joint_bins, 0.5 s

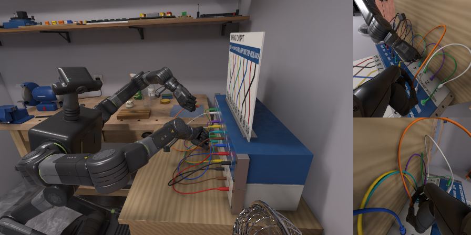R joints 118 20 -99 85 71 -38 -34, 684 32 36, 81 -8 -59, -2 99 -16, 1, tips 18 35 106, 20 57 108, 6 45 63, -11 43 55, -22 42 50. L joints 140 46 -99 100 89 -59 -48, 621 186 176, 77 32 -56, -17 94 31, 1, tips 18 -35 106, 19 -57 108, 7 -46 62, -10 -43 56, -22 -42 51. Torso joints 135. Base. Camera 612 -694 513, -9 91 -41, 100 8 -4

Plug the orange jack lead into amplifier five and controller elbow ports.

125 124 127 115 138 133 114 0 127 127 129 128 128 128 128 128 128 128 128 128 128 128 128 126 128 127 129 127 129 129 0 128 128 128 128 128 128 128 128 128 128 128 128 128 128 128 130 128 128 128
